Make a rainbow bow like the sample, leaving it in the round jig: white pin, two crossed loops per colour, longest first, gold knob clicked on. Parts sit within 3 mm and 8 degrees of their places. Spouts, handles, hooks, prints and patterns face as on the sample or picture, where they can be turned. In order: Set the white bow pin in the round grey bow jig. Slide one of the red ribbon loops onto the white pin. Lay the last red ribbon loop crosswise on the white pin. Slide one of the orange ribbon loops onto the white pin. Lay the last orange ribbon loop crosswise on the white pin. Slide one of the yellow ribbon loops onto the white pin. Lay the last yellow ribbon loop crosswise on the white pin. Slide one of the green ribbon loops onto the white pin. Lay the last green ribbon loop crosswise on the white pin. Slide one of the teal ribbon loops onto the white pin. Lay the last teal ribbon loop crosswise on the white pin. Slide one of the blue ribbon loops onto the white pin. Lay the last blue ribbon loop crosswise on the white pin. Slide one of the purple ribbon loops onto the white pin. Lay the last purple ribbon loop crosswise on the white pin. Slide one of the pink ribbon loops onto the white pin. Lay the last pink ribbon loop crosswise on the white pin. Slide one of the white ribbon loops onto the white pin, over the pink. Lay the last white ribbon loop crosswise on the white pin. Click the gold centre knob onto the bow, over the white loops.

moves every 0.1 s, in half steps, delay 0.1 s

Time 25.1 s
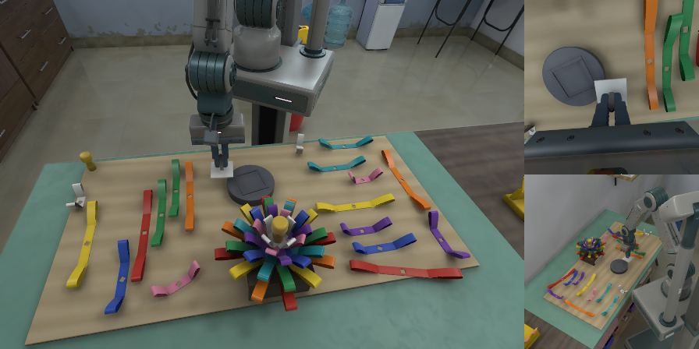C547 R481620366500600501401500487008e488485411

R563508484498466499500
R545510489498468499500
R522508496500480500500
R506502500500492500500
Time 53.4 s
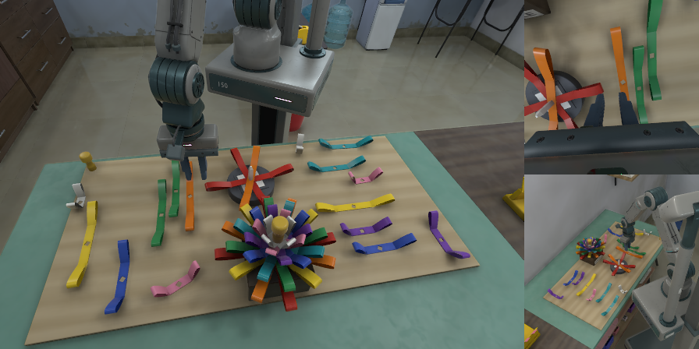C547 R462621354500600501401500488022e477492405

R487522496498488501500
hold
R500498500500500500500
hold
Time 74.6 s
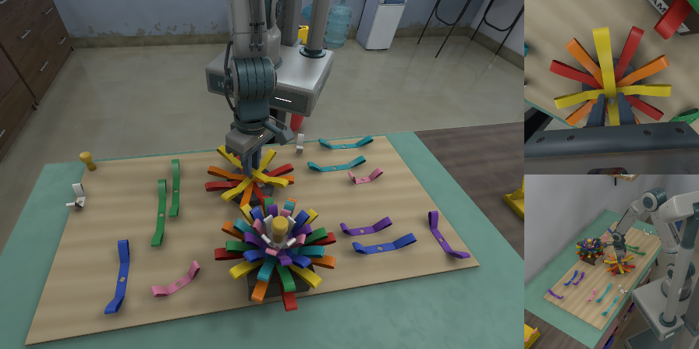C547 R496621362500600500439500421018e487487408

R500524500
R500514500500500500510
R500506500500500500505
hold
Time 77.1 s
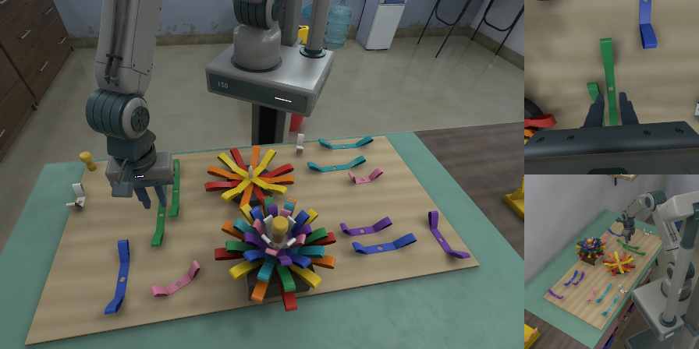C547 R445625340500600500402500482023e466503399

R500518500
R500538500
R500546500
R502540501
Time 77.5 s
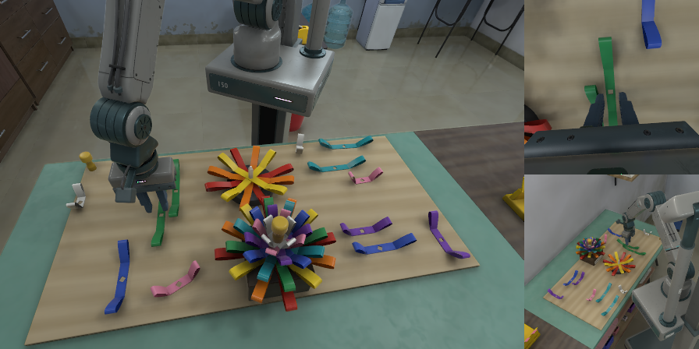C547 R445630340500600500402500482023e465505397

R502528501
R500518500
hold
R500504500
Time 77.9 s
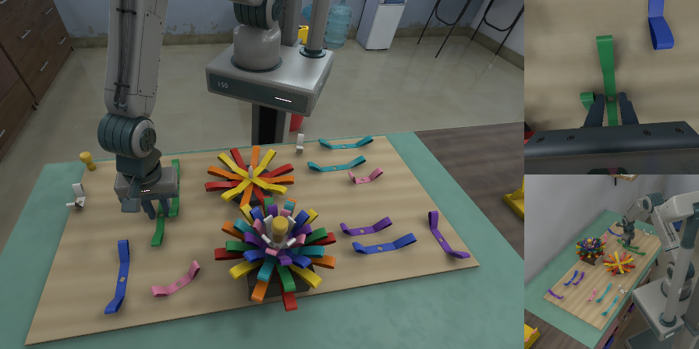C547 R445635340500600500402500482023e464509395

R500500500500500500490
hold
hold
hold
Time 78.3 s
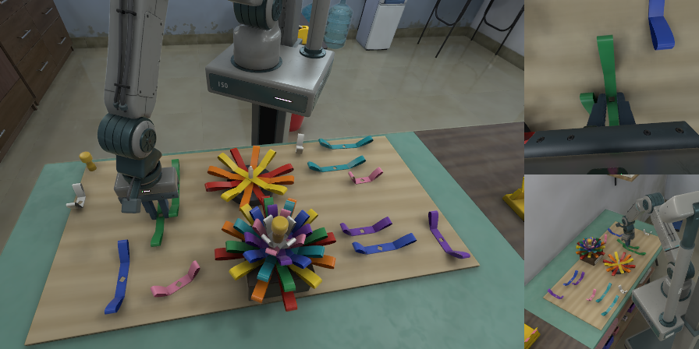C547 R445635340500600500402500482017e464510395

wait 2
R499478502e509486505
R503456503
R528442513500496500500
R556442523500492500500
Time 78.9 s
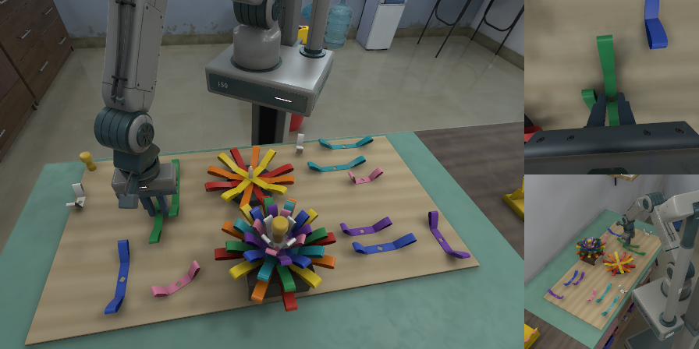C547 R445631340499600500402500482017e466506396

R578450532500490500500
R590462540500490500500
R597472544502490499500
R600476543502490499500
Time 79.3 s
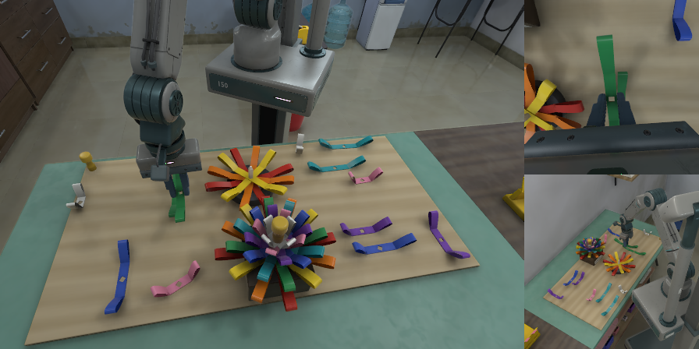C547 R460621347499600500403499476017e475495403

R600478543500490500500
R598478542500490500500
R590482540500488500500
R579486535501488498500
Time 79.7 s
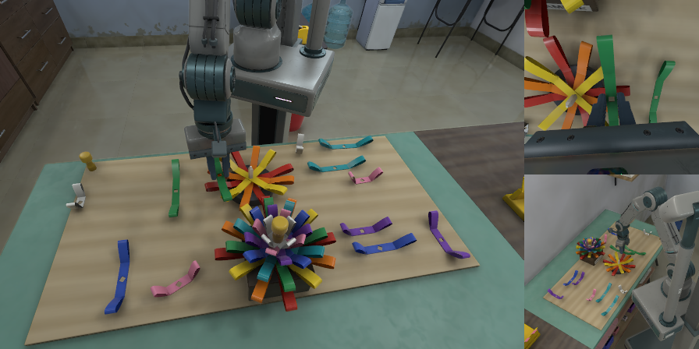C547 R484615357499600500405499468017e488485411

R563494527501490498500
R544498520500490500500
R524502511
hold
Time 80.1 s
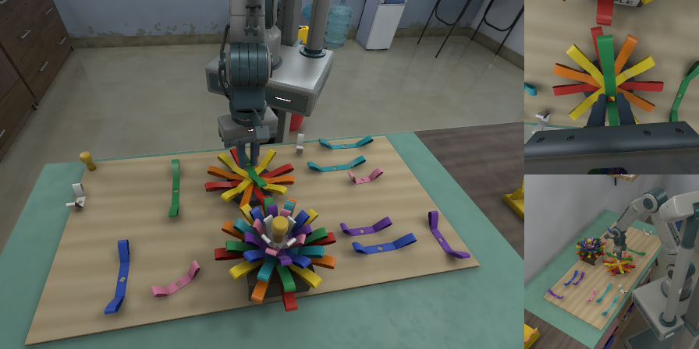C547 R496614362499600500408499460017e493483413

hold
hold
R501504498
R501510498
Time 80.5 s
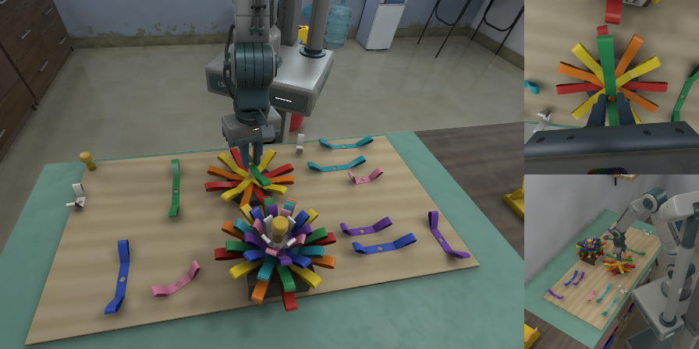C547 R496614362500600500408500460017e493483413

R498518499
R498522499
R500526500
R500528500
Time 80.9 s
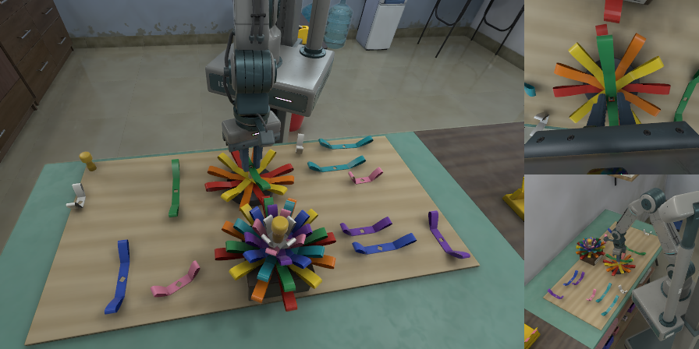C547 R496617362500600500408500460017e493485410

R500530500
R500526500
R500520500
R500514500500500500510
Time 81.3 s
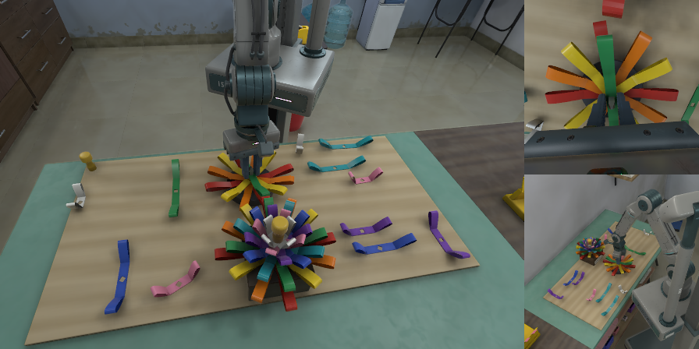C547 R496623362500600500408500460017e493488406

R500508500500500500506
hold
hold
hold
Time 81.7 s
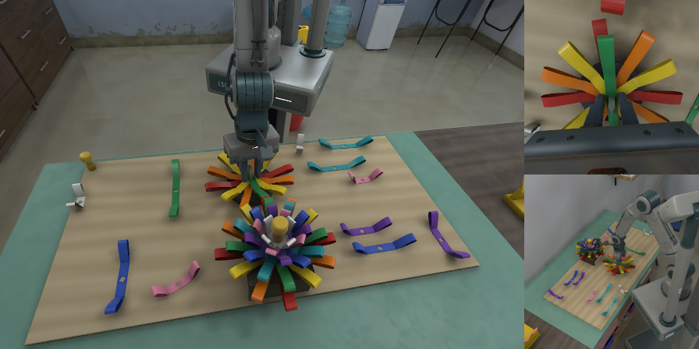C547 R496625362500600500408500460023e493489405

hold
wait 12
R500478500
R496456501
R485438500500502500500
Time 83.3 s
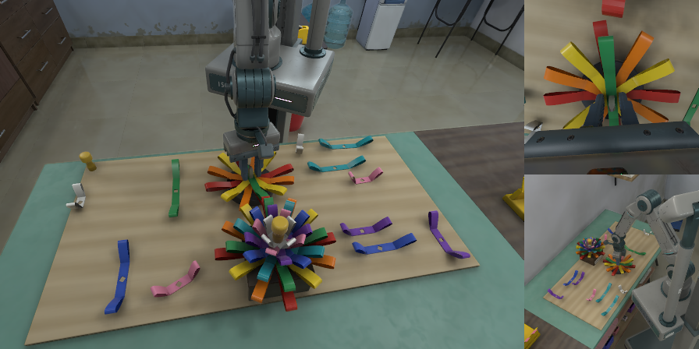C547 R496622362500600500408500460023e493488406

R467438498500506500500
R437462493500508500500
R412492492502510499503
R400516491502510499500
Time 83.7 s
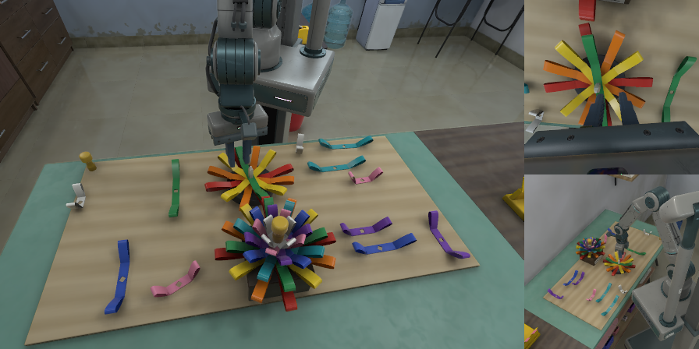C547 R484613361500600500406500465026e487483413

R400526491500510500500
R402530491499510502500
R405530490499512502500
R414530493500512500500
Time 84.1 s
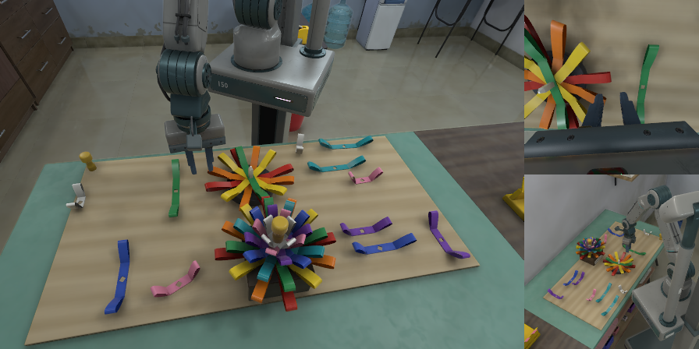C547 R466618359500600501404500472026e478487411

R426528494500510500500
R445526496500510500500
R464522495499510502500
R482512499499508502500
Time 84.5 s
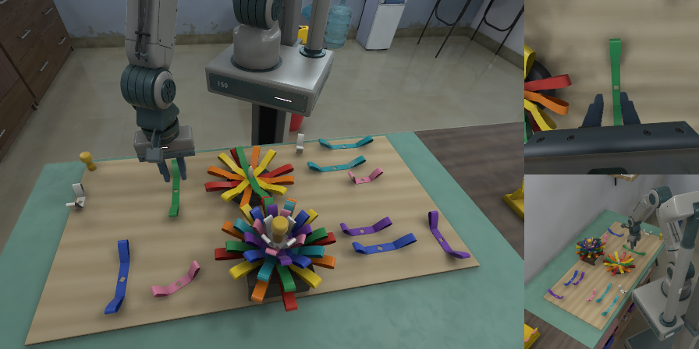C547 R451624358500600501402500480026e469494406

hold
R500500500
hold
R500502500
R500518500
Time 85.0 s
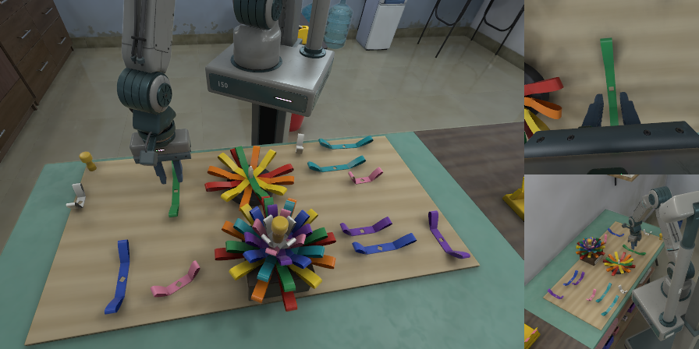C547 R450625358499600501402500482026e468494406

R500536500
R500544500
R500540500
R500528500
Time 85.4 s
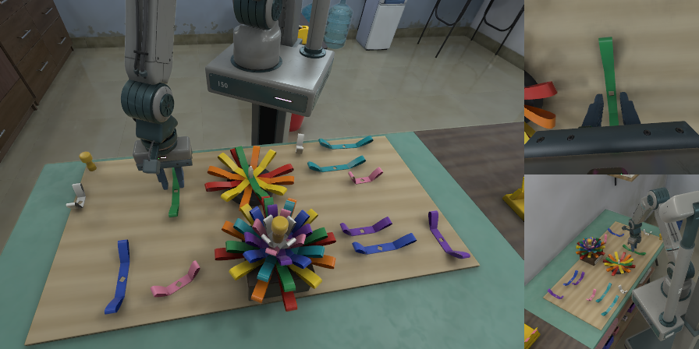C547 R450631358499600501402500482026e467498403

R500518500
hold
R500502500
R500502500500500500486
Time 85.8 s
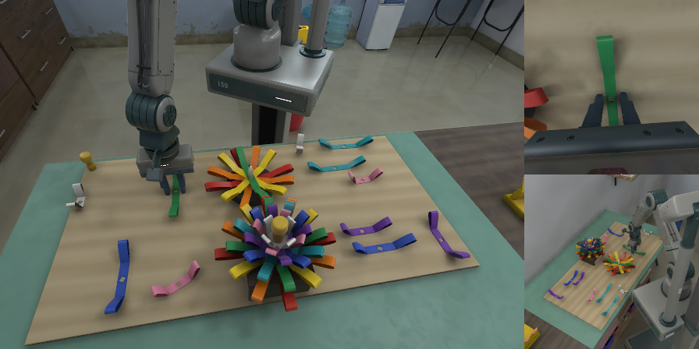C547 R450635358499600501402500482026e466501400

hold
hold
hold
hold
hold
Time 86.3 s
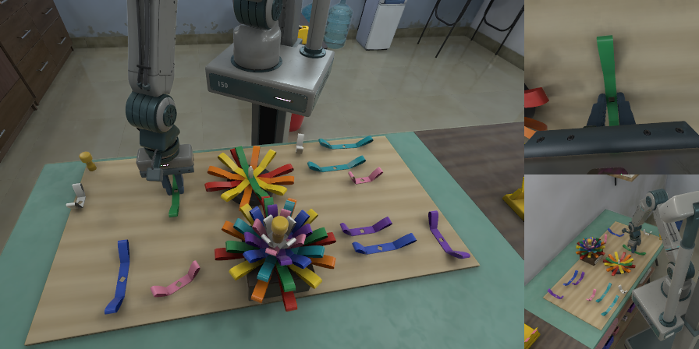C547 R450635358499600501402500482017e466501400

R502482501500510500500
R504462501500520500500
R514452502500530500500
R524454503500534500500
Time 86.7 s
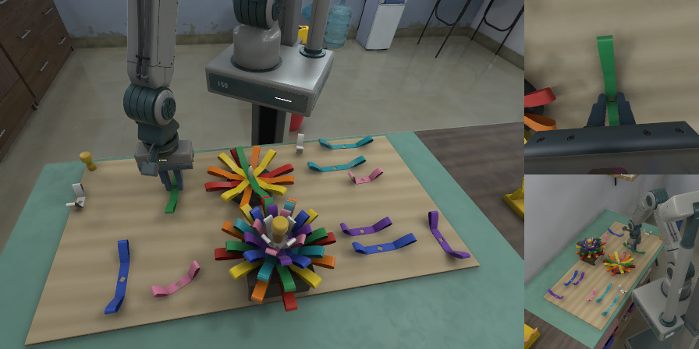C547 R451630358499600500400499491017e468498402

R533458502500536500500
R539464503500538500500
R544470505501538498500
R548474506501538498500
